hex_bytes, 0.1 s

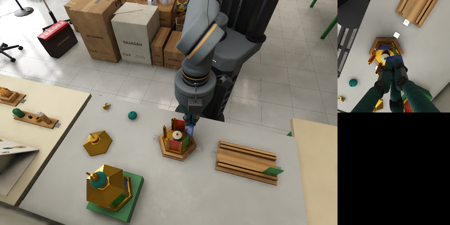R 61 500 305, 2 100 -1, 84 -2 -55, 7. Base. Camera 718, -2 83 56, 100 2 0

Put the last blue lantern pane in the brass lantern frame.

76D70C7C97F67F18ACFFE800800800
